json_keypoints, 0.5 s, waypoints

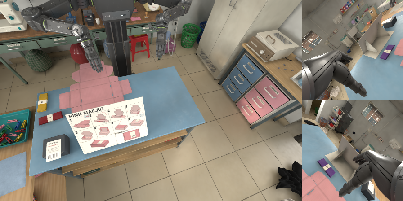R 521 -188 1145, 17 4 -99, 95 25 17, 81, tips 13 -10 103, 18 89 104, 3 90 105, -11 90 102, -24 88 86. L 500 198 1156, 19 -7 -98, -92 33 -21, 81, tips 13 10 103, 18 -89 104, 3 -90 105, -11 -90 102, -24 -88 86. Base. Camera 1219 -106 1777, -50 20 -84, 29 95 6
{"right": {"points": [501.2, -193.2, 1263.2, 473.3, -200.5, 1136.4, 569.1, -175.1, 1153.7], "thumb": [12.6, -10.4, 103.3], "index": [17.7, 89.0, 104.3], "middle": [3.3, 89.7, 105.3], "ring": [-10.5, 89.9, 102.2], "little": [-23.6, 87.9, 85.7]}, "left": {"points": [476.8, 206.4, 1273.6, 453.6, 214.5, 1145.8, 546.2, 181.2, 1166.4], "thumb": [12.6, 10.4, 103.3], "index": [17.7, -89.1, 104.2], "middle": [3.3, -89.5, 105.2], "ring": [-10.5, -90.1, 102.1], "little": [-23.7, -87.9, 85.7]}, "base": [0.0, 0.0, 0.000]}

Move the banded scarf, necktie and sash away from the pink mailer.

{"right": {"points": [510.6, -186.6, 1155.6, 481.5, -193.6, 1029.0, 577.7, -169.5, 1045.5], "thumb": [12.5, -10.3, 103.3], "index": [17.8, 89.0, 104.3], "ring": [-10.6, 89.9, 102.2]}, "left": {"points": [476.6, 207.5, 1169.8, 453.5, 215.6, 1042.1, 546.1, 182.2, 1062.8]}, "base": [0.1, 0.0, 0.000]}
